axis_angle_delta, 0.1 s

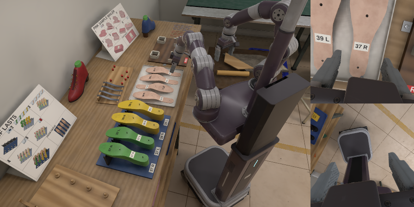R 322 -137 1110, 0 0 -100, 0 -100 0, 94. L 589 51 916, 18 19 -97, 72 -69 0, 75. Base. Camera -467 724 1946, 60 -29 -75, -48 -88 -4

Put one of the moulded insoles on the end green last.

right position: 0.0 0.0 0.0
left position: 0.2 0.4 -0.4; gripper: 5.9
base: 0.0 0.0 0.0
